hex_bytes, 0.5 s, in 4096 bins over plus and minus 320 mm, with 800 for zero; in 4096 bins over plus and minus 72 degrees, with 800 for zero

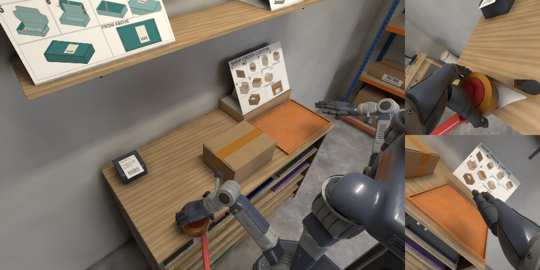R 639 780 893, -23 95 21, -72 -31 62, 29, tips 56 104 74, 27 143 97, 4 153 102, -18 144 98, -40 124 84. L -28 885 434, 0 100 0, 100 0 -1, 96, tips 15 19 120, 21 -108 123, 4 -110 124, -12 -106 121, -28 -105 101. Base. Camera 932, 0 70 71, 100 0 0

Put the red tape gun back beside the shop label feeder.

800800800800800800B308008008008008008008008008008008008008008008007FE8008028008008000687FF7DD8128007EF7F880081980280081580380080F808800800800
